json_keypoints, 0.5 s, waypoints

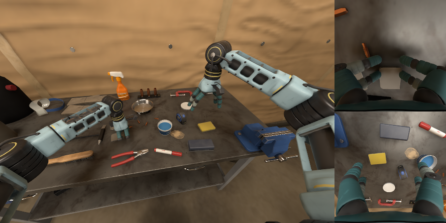R 523 -252 202, 0 0 -100, 0 100 0, 112, tips 19 -66 131, 19 66 131, -19 66 131, -19 -66 131. L 571 158 -1, 0 -2 -100, -98 -19 0, 30, tips 19 23 109, 19 -23 109, -19 -26 110, -19 26 110. Camera 138 -15 515, 75 -12 -65, -16 -99 0
{"right": {"points": [522.9, -251.8, 321.5, 522.6, -317.6, 201.5, 522.6, -185.9, 201.6], "thumb": [18.6, -65.8, 131.2], "index": [18.6, 65.7, 131.2], "middle": [-18.6, 65.7, 131.2], "ring": [-18.6, -65.7, 131.2]}, "left": {"points": [570.3, 160.5, 119.0, 546.2, 153.1, -0.9, 595.4, 162.4, -0.9], "thumb": [18.6, 23.4, 109.4], "index": [18.6, -22.9, 108.9], "middle": [-18.6, -26.0, 110.3], "ring": [-18.6, 26.0, 110.3]}}

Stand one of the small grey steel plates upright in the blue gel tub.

{"right": {"points": [522.6, -250.9, 322.0, 522.4, -316.9, 202.1, 522.3, -185.2, 201.9]}, "left": {"points": [558.0, 228.0, 139.3, 544.3, 163.5, 35.9, 593.9, 172.9, 35.8], "thumb": [18.6, 23.7, 109.3], "index": [18.6, -23.3, 108.8], "middle": [-18.6, -14.5, 103.8], "ring": [-18.6, 14.5, 103.7]}}
